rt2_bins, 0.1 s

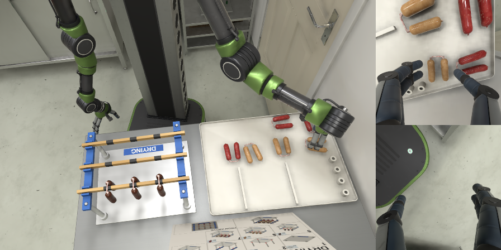R 146 -272 483, 14 -10 -99, 81 -57 17, 126, tips 0 -75 146, 12 74 147, -12 74 147. L 291 711 850, 0 0 -100, -99 17 0, 60, tips 0 39 145, 12 -38 147, -12 -38 147. Base. Camera 845 383 1820, -48 -13 -87, -16 98 -6

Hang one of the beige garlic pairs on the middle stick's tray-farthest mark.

0 128 128 128 128 128 128 0 128 128 128 128 128 128 128 128 128 128 128 120 128 128 128 134 128 128 128 128 128 128 128 128 128 128 128 128
